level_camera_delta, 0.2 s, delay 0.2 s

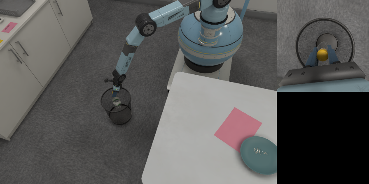R -327 1456 1015, -33 94 -12, -8 10 99, 32. Camera 1797, -7 82 57, 100 8 0

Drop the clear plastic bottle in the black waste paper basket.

R500499500500500500540
